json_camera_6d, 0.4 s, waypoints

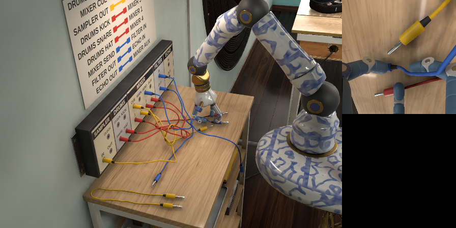R 162 25 1535, 26 82 51, -63 -26 73, 35, tips 0 -27 133, 22 13 132, -21 12 132. Base. Camera 896, -5 -83 -56
{"arm": {"position": [0.162, 0.025, 1.535], "rotation": [-0.736, 0.507, -0.449, -0.628, -0.260, 0.734], "gripper": 0.035, "thumb": [0.000, -0.027, 0.133], "index": [0.022, 0.013, 0.132], "middle": [-0.021, 0.012, 0.132]}, "base": [0.000, 0.000, 0.000]}

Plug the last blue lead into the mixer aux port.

{"arm": {"position": [0.167, -0.027, 1.497], "rotation": [-0.845, 0.409, -0.345, -0.496, -0.356, 0.792], "gripper": 0.042, "thumb": [0.000, -0.029, 0.132], "index": [0.025, 0.015, 0.133], "middle": [-0.024, 0.014, 0.132]}, "base": [0.000, 0.000, 0.000]}
